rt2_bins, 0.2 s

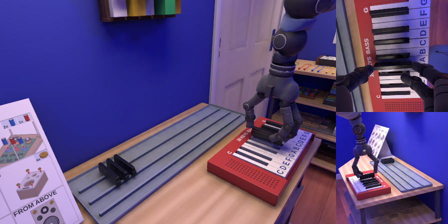R 661 -256 92, 5 0 -100, -100 8 -5, 74, tips 0 -54 177, 15 53 178, -15 31 176. Base. Camera 442 356 438, 66 -61 -43, -69 -72 -3

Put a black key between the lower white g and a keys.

0 127 131 127 128 125 128 156 128 128 128 128 128 128 128 128 128 128 128 128
